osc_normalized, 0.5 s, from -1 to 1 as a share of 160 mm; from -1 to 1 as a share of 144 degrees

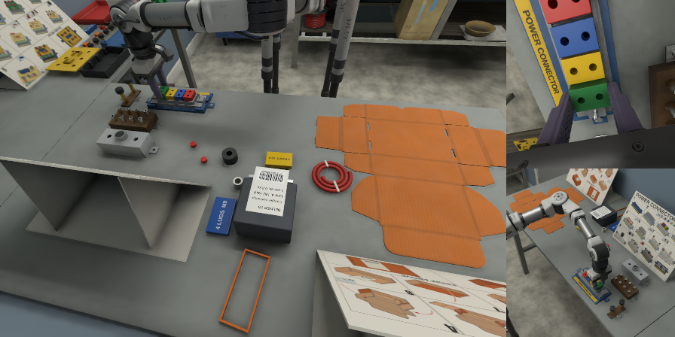R 537 -444 55, -1 0 -100, 100 -2 -1, 39. Base. Camera 1146 6 524, -57 -16 -81, -18 98 -7

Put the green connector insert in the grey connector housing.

[0.000, 0.000, -0.049, 0.000, 0.000, 0.000, 0.02, 0.000, 0.000, 0.000]
